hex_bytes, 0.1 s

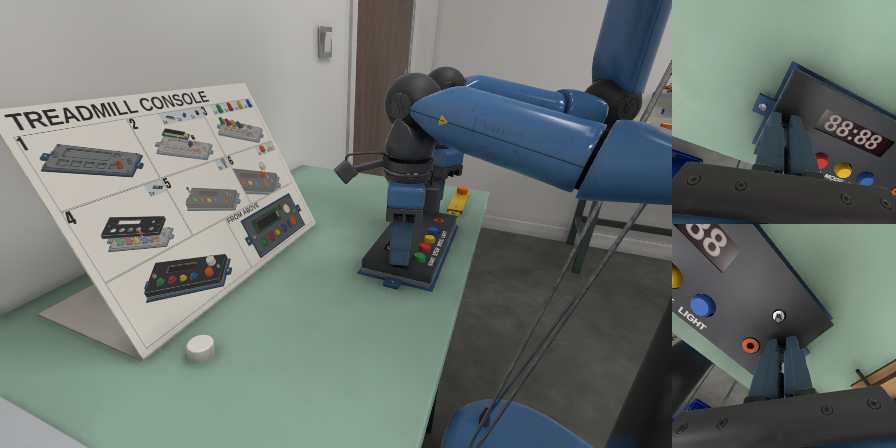R 192 287 729, 0 100 0, -56 0 83, 9. L 102 287 529, 0 100 0, 15 0 99, 9. Base. Camera 328, 1 41 91, 100 -2 0

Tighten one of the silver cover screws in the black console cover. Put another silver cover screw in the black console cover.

800800800800800882FFF800800800800800886FFF800800800
